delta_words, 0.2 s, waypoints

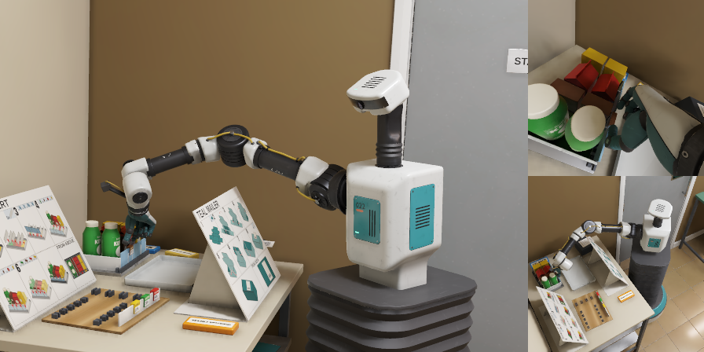R -378 533 2125, -23 97 4, 21 1 98, 20, tips 17 22 107, 17 71 108, 6 43 71, -10 40 62, -22 40 55. Base. Camera 1470, 1 14 99, 100 -5 0

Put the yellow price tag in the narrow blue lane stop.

R right 15 up 14 near 20 cw 6 tipright 1 close 1t500501500i500500500m500501503r500500502l500500501 B500500499
